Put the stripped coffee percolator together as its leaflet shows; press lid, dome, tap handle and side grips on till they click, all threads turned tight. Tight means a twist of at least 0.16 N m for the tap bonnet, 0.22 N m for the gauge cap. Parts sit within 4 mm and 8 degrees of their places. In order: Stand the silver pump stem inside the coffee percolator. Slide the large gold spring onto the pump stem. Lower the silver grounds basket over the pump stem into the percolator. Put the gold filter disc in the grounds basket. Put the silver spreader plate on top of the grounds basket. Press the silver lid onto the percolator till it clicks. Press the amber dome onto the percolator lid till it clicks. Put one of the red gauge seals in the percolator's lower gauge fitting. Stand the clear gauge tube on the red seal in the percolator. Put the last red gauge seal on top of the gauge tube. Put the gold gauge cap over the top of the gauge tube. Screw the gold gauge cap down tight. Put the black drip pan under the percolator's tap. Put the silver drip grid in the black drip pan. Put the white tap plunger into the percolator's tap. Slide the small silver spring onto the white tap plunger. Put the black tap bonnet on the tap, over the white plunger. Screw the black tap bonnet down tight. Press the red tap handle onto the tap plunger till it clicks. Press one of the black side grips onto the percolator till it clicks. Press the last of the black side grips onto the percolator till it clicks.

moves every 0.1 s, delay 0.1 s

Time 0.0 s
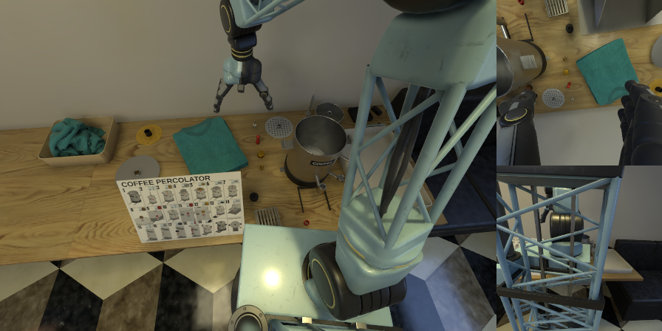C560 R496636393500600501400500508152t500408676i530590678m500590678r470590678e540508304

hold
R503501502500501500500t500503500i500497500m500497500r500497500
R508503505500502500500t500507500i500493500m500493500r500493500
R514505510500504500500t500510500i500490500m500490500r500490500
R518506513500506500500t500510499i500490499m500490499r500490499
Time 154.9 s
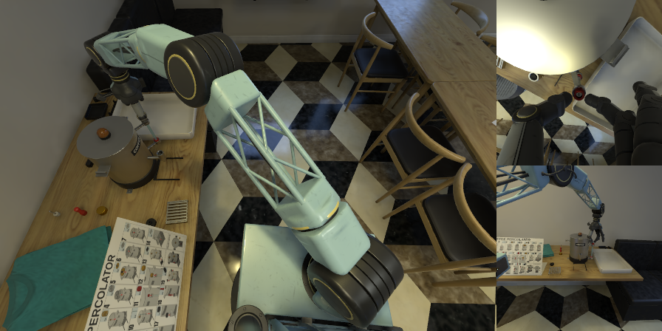C560 R389668410496600499447499584022t500475675i530606671m500521677r470603672e480567342

Ri500513490m500503501r500516489
R500500499t500501500i500508493m500500501r500513490
Rt500504501m500497501
hold
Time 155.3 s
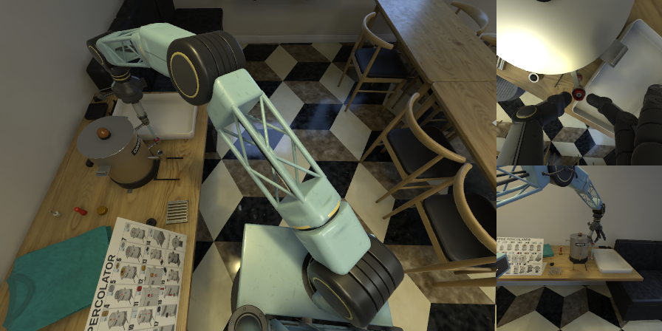C560 R389668410495600498447499585025t500475675i530621661m500523678r470622659e481567343

Rt500504500m500495500
Rt500505500m500495500
Rt500506500m500495500
Rm500495500
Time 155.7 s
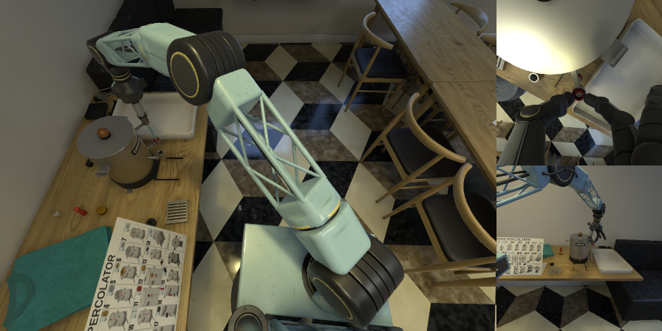C560 R389668410495600498447499585016t500479676i530622659m500518678r470624657e481567343

Rt500501500m500498500
Rt500504499i500501499m500493498r500498502
Rt500502500i500502498m500498500r500501500
R501500500t500503499m500496499r500500501
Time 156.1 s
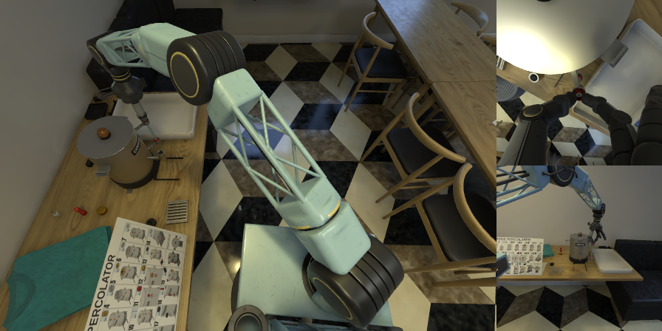C560 R389668410495600498447499585005t500484676i530622660m500512677r470624657e481567343

R501504500t500506498i500499500m500492497r500495504
R500508500t500501500i500504496m500501500r500500499
R500510499t500499501r500502498
R501513499i500503497m500502501
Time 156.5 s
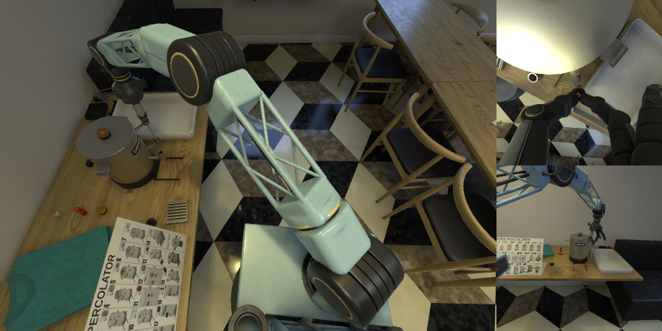C560 R389669410495600499447498585001t500487675i530619662m500511677r470622659e480568343

Ri500503497m500502502
Rt500501500i500504496m500499500r500499501
Rt500504499i500503497m500493498r500495505
Rt500507497i500499501m500488495r500493506
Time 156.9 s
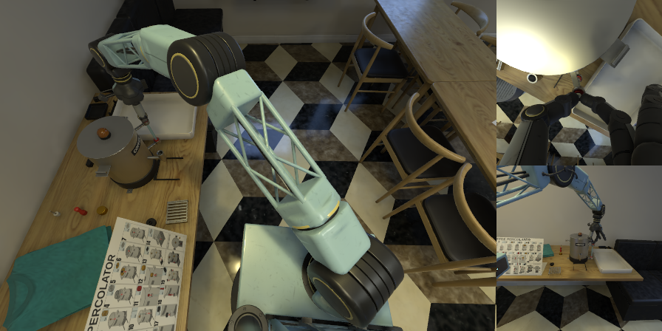C560 R389670410494600499447498585001t500487675i530618663m500511677r470625657e480568344

R502508500t500506498m500488495r500493505
R507500504t500502499i500502498m500493497r500498502
R515491508500501500500t500493501i500505496m500503500r500504497
R526483513500506501500t500488502i500505496m500509501r500507495
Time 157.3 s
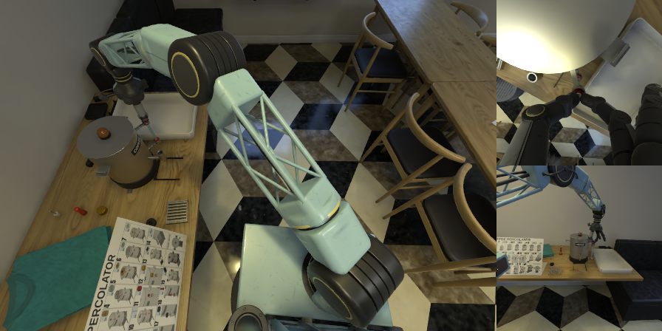C560 R391670411495600499447498585000t500488674i530616664m500511677r470619662e481567344

R530476512499512502500t500488502m500511502
R520473500498523503500i500505496r500503497
R506473487498531504500i500504496e514467486
R498472478499535505500
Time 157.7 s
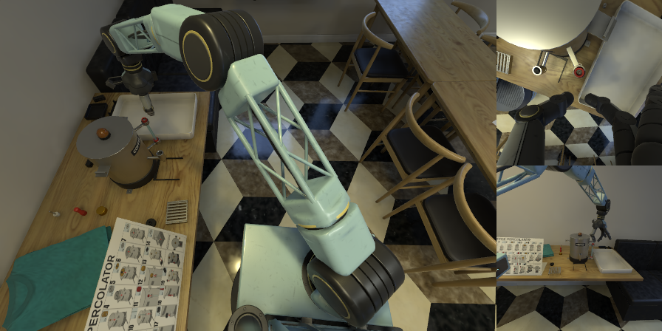C560 R399662414491600499462498592019t500478676i530621660m500520678r470624658e488558343

R497471478500534505500i500504496
R498475481500527504500i500503497
R498480485500519503500
R499489492500510502500
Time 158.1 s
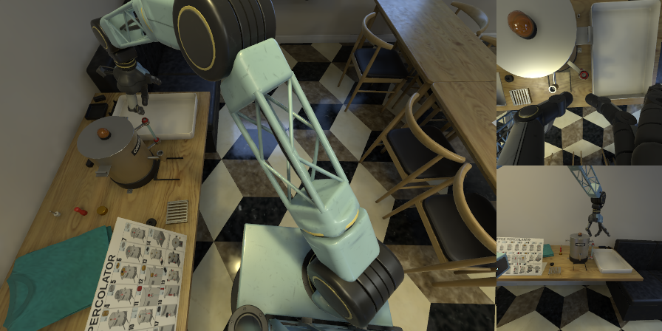C560 R398650405484599504510498599022t500476676i530621661m500521678r470625657e492545334

Ri500503497
hold
Ri500503497
Ri500503497 B499500501
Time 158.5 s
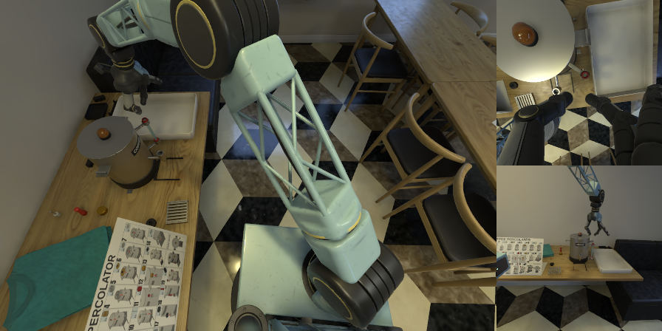C560 R398648404483599505516498599022t500476676i530619662m500521678r470625657e493541330

Ri500503497 B491500508
Ri500506494 B476500522
R498499496 B460499537
B449498548
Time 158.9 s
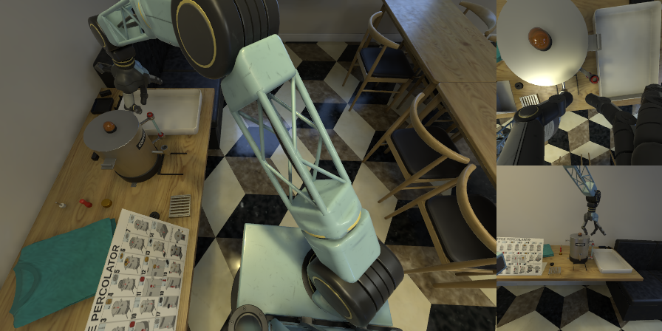C560 R398649404483599504516499599022t500476676i530618663m500522678r470625657e494542333

R498498496 B444497553
B445497550
R501499500500500500500 B453498542
B467499529
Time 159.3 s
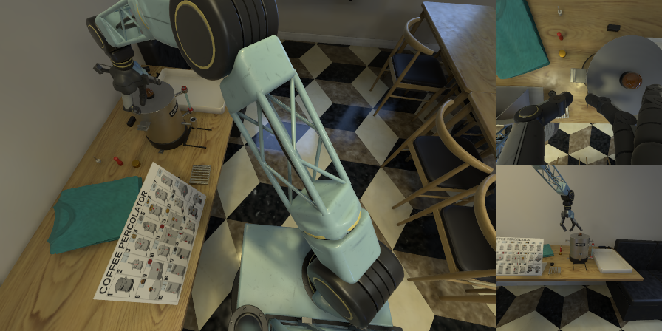C560 R397648404484599504516498599022t500476676i530619662m500522678r470625657e494542334

B484500514
R503502504
hold
R501500501
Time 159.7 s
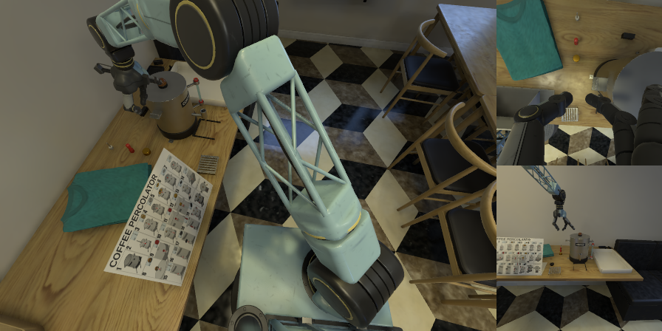C560 R398649404484599505516498599022t500476676i530619662m500522678r470625657e492542330

hold
hold
hold
hold
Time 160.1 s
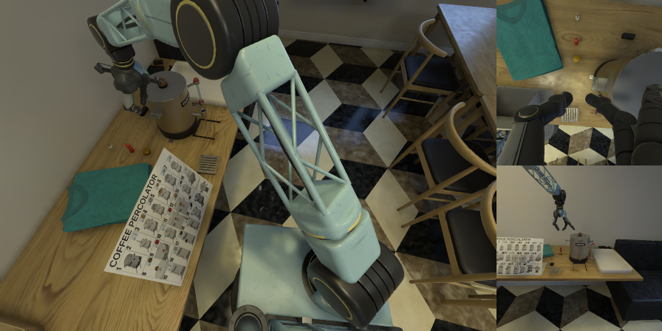C560 R398648404483599504516498599022t500476676i530619662m500522678r470625657e493542331

hold
R496510490500503500500t500498500m500503500
R492521478500507501500t500494500m500506500
R486534465501512502500t500491500m500509500
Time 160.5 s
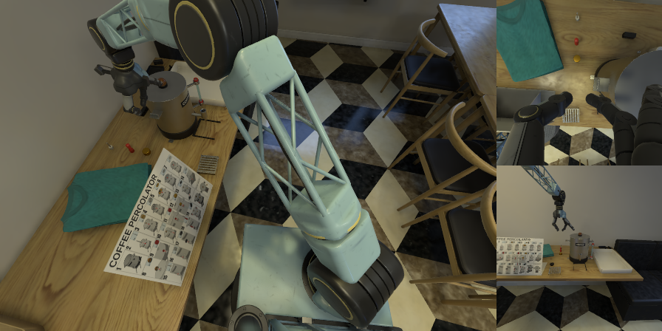C560 R397650403483599504517499599023t500476676i530619662m500522678r470625657e492542330

R484539459501516503500t500489500m500511500
R483543457502520503500t500490500m500510500
R482544461502523503500
R481547470503526503500
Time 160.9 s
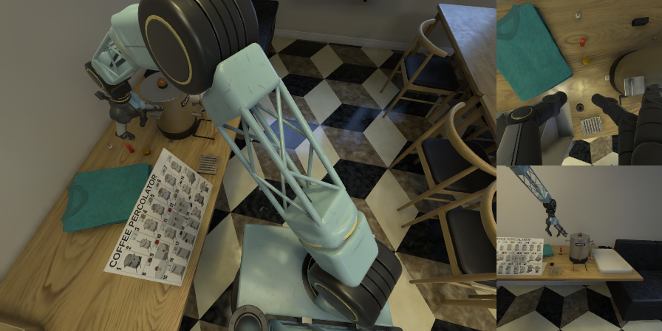C560 R390667386481598510542499591047t500464676i530619662m500535678r470625657e485540322

R481549483503528504500
R480550500504529504500
R480548515504528504500
R481546528504526503500
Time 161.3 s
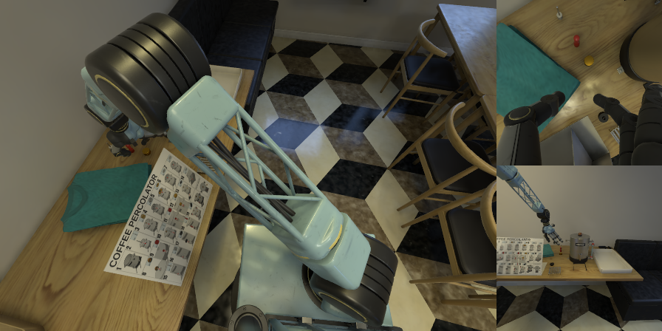C560 R382687381482596521573499568051t500462676i530619662m500536678r470625657e469548312

R482545537504523502500
R483543542504520502500
R484542542504517501500e477559516
R487538533503513501500e486551518
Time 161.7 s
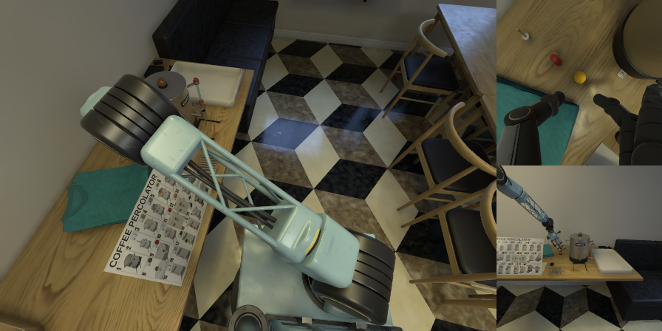C560 R375705396488595529591499542051t500462676i530619662m500537678r470625657e454569311

R493532522502508501500
R497519510
R500507504501501501500
hold
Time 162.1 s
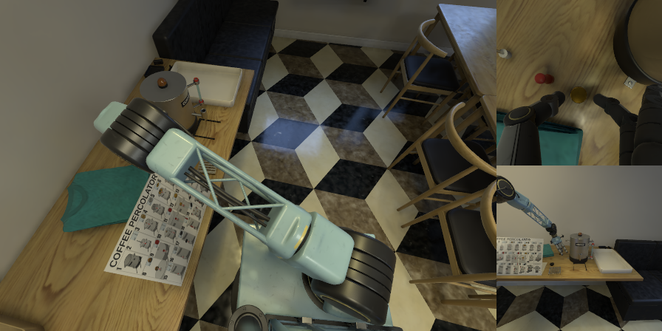C560 R372716403491594532595499532051t500462676i530619662m500537678r470625657e449586317

hold
hold
hold
hold
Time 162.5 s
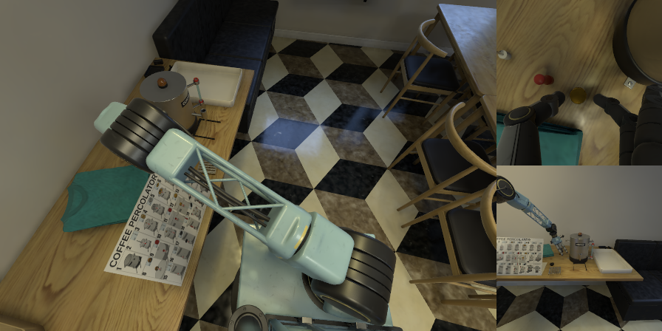C560 R372716404490594533595499532051t500462676i530619662m500537678r470625657e449586317

R501499501
hold
hold
hold
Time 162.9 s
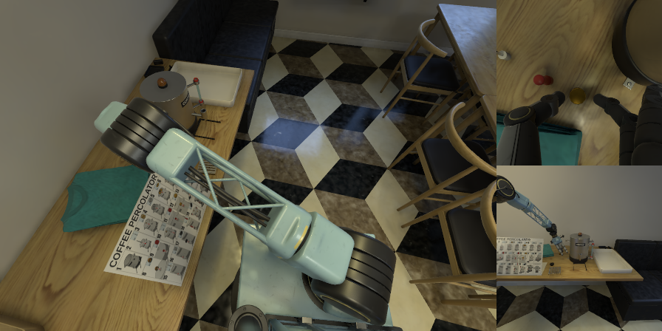C560 R372716404490594533595499532051t500462676i530619662m500537678r470625657e449586317

R499510499
R498520499t500503500m500498500
R498526499t500505500m500494500
R499521500t500504499i500505495m500495499r500499501
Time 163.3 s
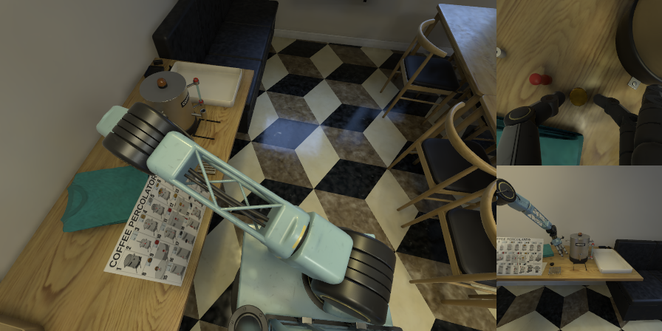C560 R371721404490594532595499532050t500463676i530619662m500536678r470625657e449589317

R500512499t500502500i500506495m500499500r500500501
Rt500502500m500499500
R501503500t500504499i500504496m500494499r500498502
Rt500507498i500498502m500489497r500495504
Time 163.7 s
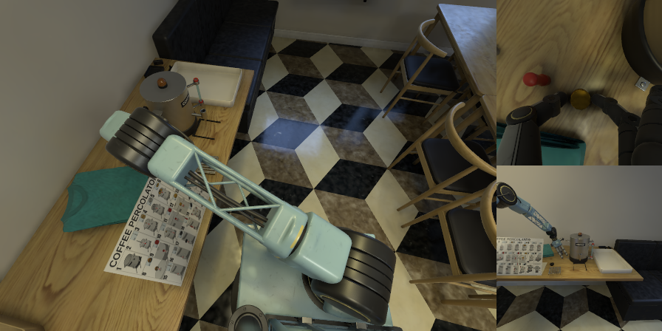C560 R371725404490594533595500532042t500467676i530623659m500532678r470625657e447593318

Rt500510498i500492506m500485496r500492507
Rt500510498m500488497r500492507
Ri500492506m500489497r500492506
Rt500510498i500492505r500492506
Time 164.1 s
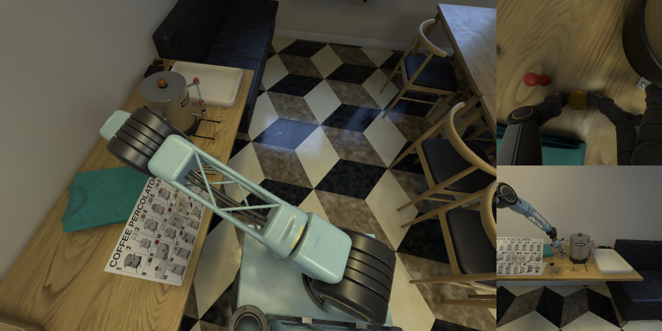C560 R371725404489594532595500532033t500469675i530616664m500526677r470616664e448593318

Ri500492505m500489497r500492505
Ri500492505r500493505
Ri500492505m500488497
Ri500492505r500495503
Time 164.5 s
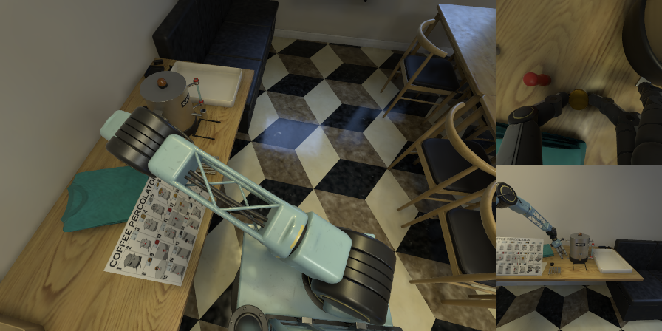C560 R371725404489594532595500532033t500470675i530607670m500526677r470608670e448593318

Ri500492504r500500499
R502495500i500493504r500502499
R502481500i500494503r500498501
R510465496t500507498m500490497r500495503e504468488
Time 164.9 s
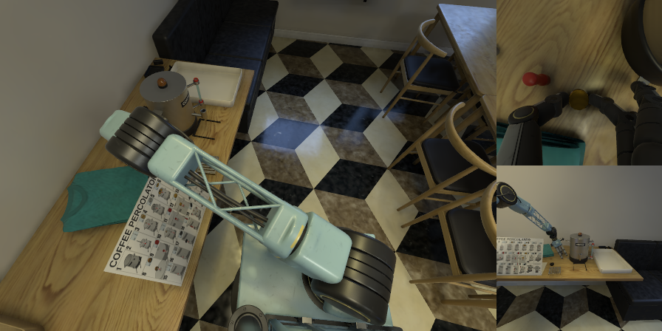C560 R371724404490594532595499532032t500470675i530598675m500526677r470608670e448593317

R524453491t500506499i500497501m500491498r500499500e509450481
R537451485t500503500i500500499m500495499r500507496e513441476
R543452484t500504499i500502499m500494498r500511493e517440475
R545454483500499499500t500506498i500502499m500491497
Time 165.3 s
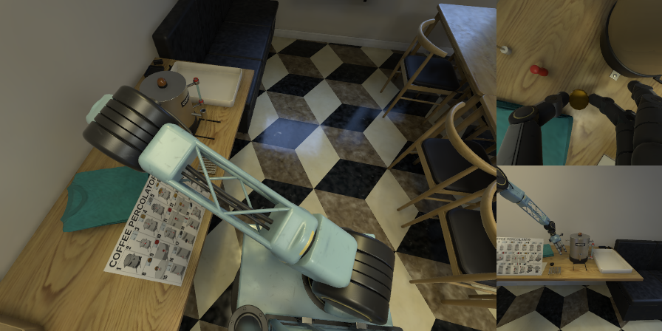C560 R379709401489594533595499532033t500470676i530594676m500527678r470600675e451575311

R545454483499497499500t500507498m500489497r500505497
R546454484498495499500t500508498i500499501m500487496
R545456485497490498500t500509498
R544458484496485497500i500498501m500487496
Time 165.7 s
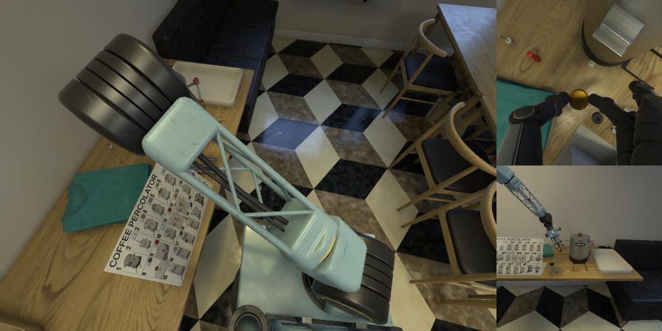C560 R397690394488594532593500536033t500470675i530596675m500526678r470606671e463551304

R543460485496481497500m500486496
R544461485495479497500
R545462484495478497500
R546463484495477496500
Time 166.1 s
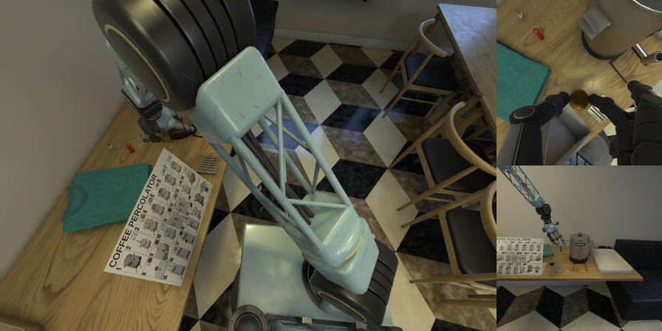C560 R417672387484596524580498560032t500471676i530594677m500526678r470608670e484531306

R546465484495477496500
R546466484495477496500
R547467484495477496500
R548466483496478495500
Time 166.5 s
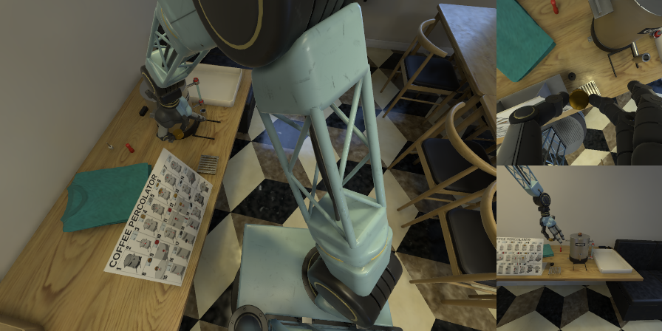C560 R433660381483597515560498580032t500471676i530594677m500526678r470608670e506518306

R548466483497480495500
R546468483497483496500
R539473485498487497500
R529480490498492498500
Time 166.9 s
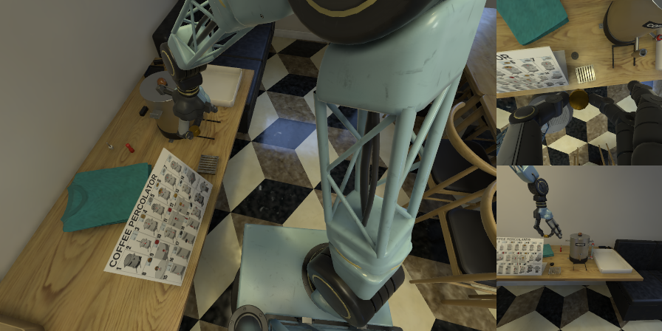C560 R452647374485599508536498593032t500471676i530594677m500526678r470608670e523509299

R515489495499496498500
hold
Rt500508498m500488497
Rt500505499m500493498
